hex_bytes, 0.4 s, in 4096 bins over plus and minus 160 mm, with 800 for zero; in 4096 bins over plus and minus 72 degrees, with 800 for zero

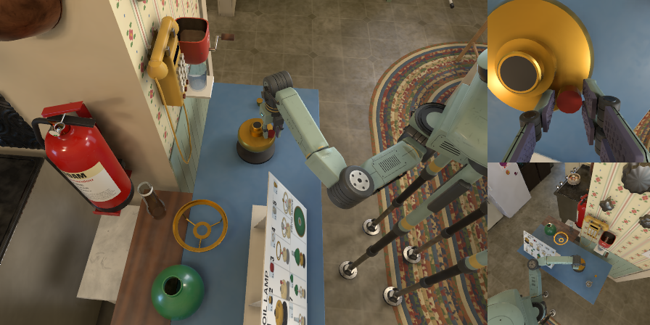R 103 1015 699, 0 100 0, 93 0 36, 31. Base. Camera 1153, 0 87 49, 100 0 0

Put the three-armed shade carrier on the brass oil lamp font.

8017FF726800800800BA9800800800
